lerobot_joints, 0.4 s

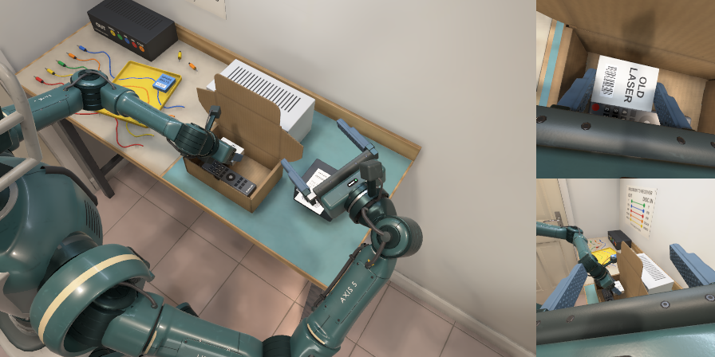R joints 48 58 -4 87 -46 82 -62, 471 -308 415, 27 96 -7, 93 -24 27, 110. L joints 71 13 -87 94 -141 89 88, 523 2 56, 54 8 -84, 14 -99 0, 73. Torso joints 379. Base. Camera 95 -535 1002, 39 35 -85, 68 -74 1
{"right_j1.pos": 47.8, "right_j2.pos": 57.6, "right_j3.pos": -4.2, "right_j4.pos": 87.1, "right_j5.pos": -45.9, "right_j6.pos": 81.5, "right_j7.pos": -61.6, "right_grip.pos": 100, "left_j1.pos": 71.5, "left_j2.pos": 12.9, "left_j3.pos": -86.8, "left_j4.pos": 93.8, "left_j5.pos": -141.2, "left_j6.pos": 89.4, "left_j7.pos": 88.4, "left_grip.pos": 67, "t1.pos": 378.7, "forward.pos": 0.0, "left.pos": 0.0, "turn_left.pos": 0.0}

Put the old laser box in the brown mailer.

{"right_j1.pos": 47.7, "right_j2.pos": 57.6, "right_j3.pos": -4.1, "right_j4.pos": 87.1, "right_j5.pos": -45.9, "right_j6.pos": 81.6, "right_j7.pos": -61.6, "right_grip.pos": 100, "left_j1.pos": 68.7, "left_j2.pos": 12.1, "left_j3.pos": -88.8, "left_j4.pos": 89.7, "left_j5.pos": -144.2, "left_j6.pos": 84.9, "left_j7.pos": 88.2, "left_grip.pos": 63, "t1.pos": 378.7, "forward.pos": -0.1, "left.pos": -0.1, "turn_left.pos": 0.0}
